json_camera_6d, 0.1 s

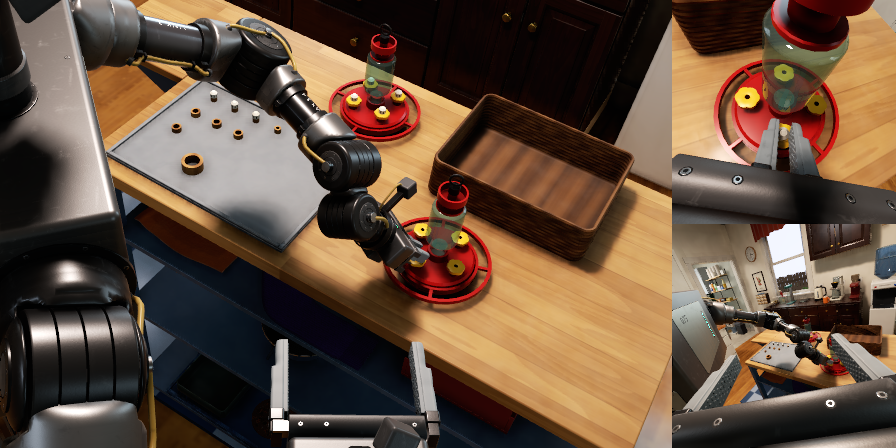R 12 120 714, -4 -70 72, 100 3 8, 110. L 141 47 1369, 58 28 76, 42 70 -58, 14. Camera 1985, 7 -67 -74
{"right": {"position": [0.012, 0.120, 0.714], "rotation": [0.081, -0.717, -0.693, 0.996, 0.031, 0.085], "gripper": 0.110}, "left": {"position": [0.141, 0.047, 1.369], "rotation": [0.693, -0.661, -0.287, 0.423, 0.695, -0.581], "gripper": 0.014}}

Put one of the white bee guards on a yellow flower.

{"right": {"position": [0.012, 0.120, 0.713], "rotation": [0.081, -0.716, -0.693, 0.996, 0.031, 0.085], "gripper": 0.110}, "left": {"position": [0.140, 0.048, 1.370], "rotation": [0.694, -0.661, -0.287, 0.422, 0.696, -0.581], "gripper": 0.029}}
